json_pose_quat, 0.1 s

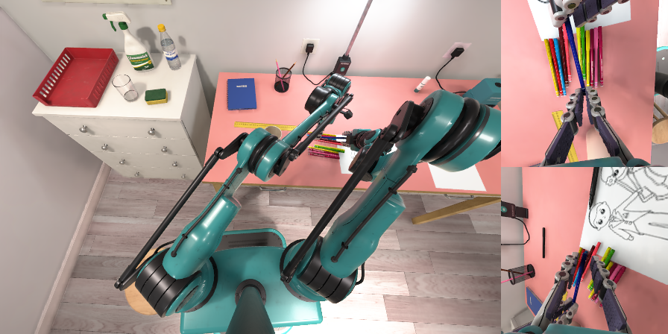R 528 -459 84, 59 -7 -80, -80 10 -59, 26. L 555 -337 86, -8 1 -100, -99 12 8, 6. Camera 37 -8 855, 44 -3 -90, -7 -100 0
{"right": {"position": [0.528, -0.459, 0.084], "rotation": [0.207, -0.630, 0.711, -0.234], "gripper": 0.026}, "left": {"position": [0.555, -0.337, 0.086], "rotation": [0.026, 0.663, -0.748, -0.027], "gripper": 0.006}}

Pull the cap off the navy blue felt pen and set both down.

{"right": {"position": [0.528, -0.458, 0.083], "rotation": [0.210, -0.629, 0.710, -0.236], "gripper": 0.000}, "left": {"position": [0.554, -0.337, 0.086], "gripper": 0.000}}
